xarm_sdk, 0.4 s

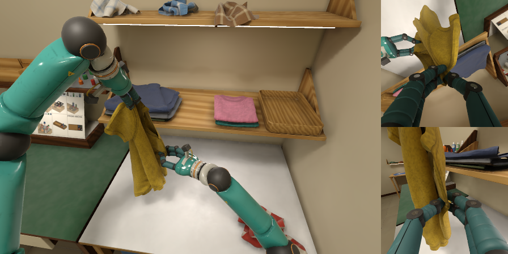R 539 -1 1097, 48 87 -13, 87 -49 0, 0, tips 0 -5 146, 12 5 148, -12 5 147. L 520 73 1322, 54 3 -84, 46 83 32, 0, tips 0 4 146, 12 -4 148, -12 -4 147. Base. Camera 47 -175 1601, 79 11 -60, 14 -99 -1
right.set_servo_cartesian([538.7, -1.5, 1097.0, -178.1, -82.8, 59.1])
right.set_gripper_position(0)
right.move_thumb(0.0, -4.9, 146.4)
right.move_index(11.5, 5.5, 147.9)
right.move_middle(-11.5, 4.9, 147.0)
left.set_servo_cartesian([519.7, 73.4, 1321.9, 159.3, 25.6, 141.9])
left.set_gripper_position(0)
left.move_thumb(0.0, 3.8, 145.8)
left.move_index(11.5, -3.9, 148.1)
left.move_middle(-11.5, -3.9, 146.9)
base.move(0.0, 0.0, 0.0)

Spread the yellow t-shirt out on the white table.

right.set_servo_cartesian([528.1, -21.1, 1114.8, -189.6, -72.8, 73.4])
right.move_thumb(0.0, 24.7, 127.0)
right.move_index(11.5, -19.9, 134.1)
right.move_middle(-11.5, -17.1, 134.6)
left.set_servo_cartesian([515.6, 93.2, 1313.8, 160.4, 23.2, 132.8])
left.move_thumb(0.0, -24.8, 126.8)
left.move_index(11.5, 22.0, 133.4)
left.move_middle(-11.5, 16.8, 135.0)
base.move(0.3, 0.0, 0.0)
